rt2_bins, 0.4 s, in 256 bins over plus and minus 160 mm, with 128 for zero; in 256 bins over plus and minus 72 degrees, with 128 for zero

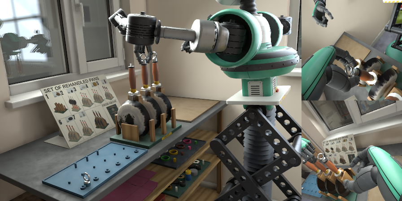R 389 -182 383, 1 88 -47, 100 -2 0, 21, tips 14 22 125, 15 72 126, 6 43 74, -10 40 66, -22 39 59. L 470 107 357, 0 -1 -100, 37 93 -1, 21, tips 17 -29 124, 24 -66 125, 5 -64 125, -10 -43 56, -22 -42 51. Base. Camera -274 1145 490, 55 -80 -25, -83 -56 -6

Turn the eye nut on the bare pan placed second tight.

0 128 128 128 128 128 128 199 128 128 128 128 128 128 128 128 128 128 128 128 128 128 128 128 129 128 129 130 209 186 127 130 128 128 127 129 129 126 128 129 131 133 128 130 133 128 128 128
